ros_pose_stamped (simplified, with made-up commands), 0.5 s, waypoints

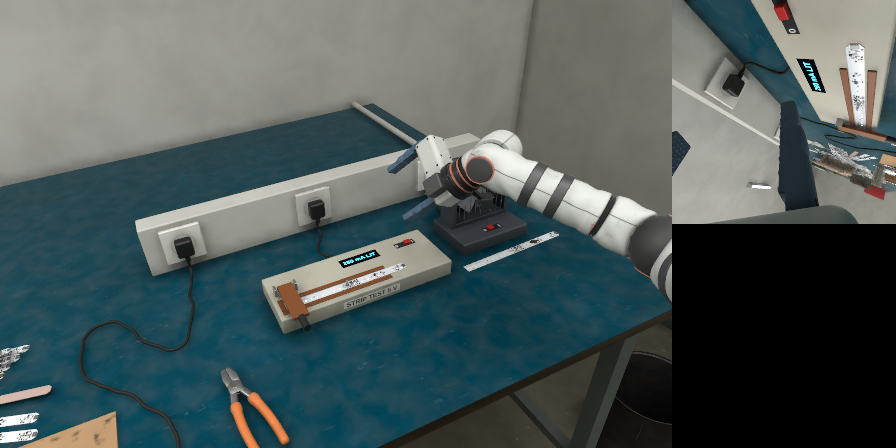R 518 -518 139, 71 3 -71, -57 62 -55, 96. Camera 232 224 637, 44 -71 -55, -87 -48 -7
pose: {position: {x: 0.5183, y: -0.5176, z: 0.1385}, orientation: {x: -0.408, y: 0.828, z: -0.157, w: 0.351}}
gripper: {position: 0.0959}

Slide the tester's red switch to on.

pose: {position: {x: 0.5173, y: -0.5170, z: 0.1399}, orientation: {x: -0.409, y: 0.828, z: -0.153, w: 0.353}}
